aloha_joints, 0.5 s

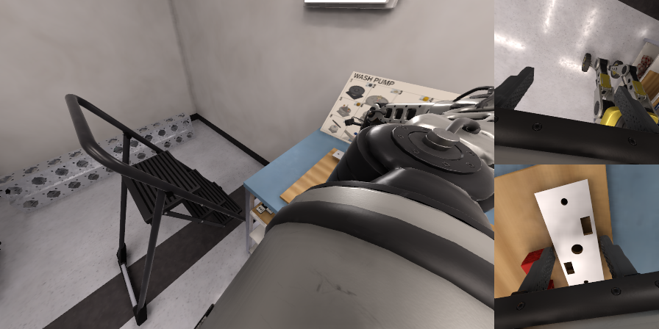R joints 94 115 -121 61 -77 65 -48, 68 -728 35, 0 0 -100, -14 -99 0, 63. L joints 14 120 12 114 128 -101 27, 288 365 387, 0 0 -100, 0 -100 0, 110. Torso joints 445. Base. Head -51 45. Camera 92 -63 501, 45 -55 -70, -77 -63 0
[0.252, 2.086, 0.212, 1.990, 2.238, -1.762, 0.476, 1.00, 1.632, 2.012, -2.116, 1.069, -1.343, 1.132, -0.843, 0.57, 0.445, 0.000, 0.000, 0.000, -0.885, 0.781]

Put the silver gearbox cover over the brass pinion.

[0.252, 2.086, 0.213, 1.990, 2.238, -1.762, 0.476, 1.00, 1.637, 2.009, -2.127, 1.064, -1.339, 1.126, -0.846, 0.21, 0.445, 0.000, 0.000, 0.000, -0.884, 0.781]
